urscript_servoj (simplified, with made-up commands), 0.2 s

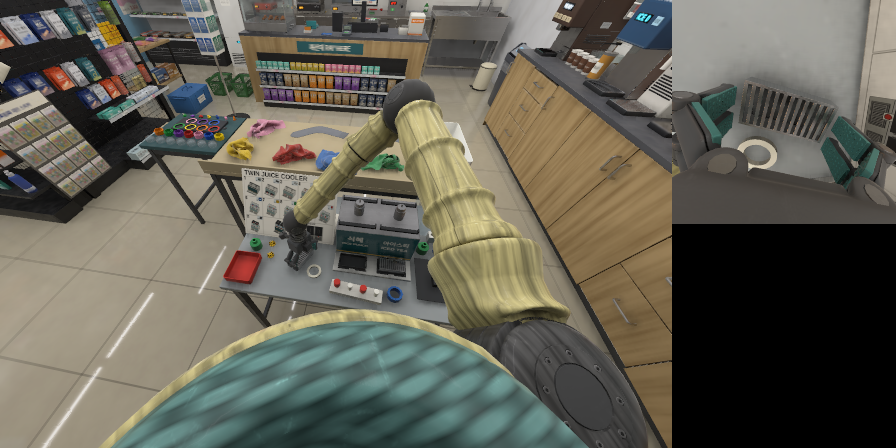R joints 101 19 37 106 -92 -40 48, 641 -74 21, 0 0 -100, 56 -83 0, 112. Torso joints 724. Base. Head -21 50. Camera 122 -27 849, 60 -23 -77, -35 -94 0
servoj([1.7648, 0.3383, 0.6487, 1.8453, -1.6097, -0.7030, 0.8397])
rq_move(0)
set_torso([0.724])
set_base([0.000, 0.000, 0.0000])
set_head([-0.3616, 0.8796])

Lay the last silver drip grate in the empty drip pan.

servoj([1.7654, 0.3394, 0.6492, 1.8451, -1.6086, -0.7027, 0.8386])
rq_move(55)
set_base([0.000, 0.000, 0.0002])
set_head([-0.3599, 0.8796])
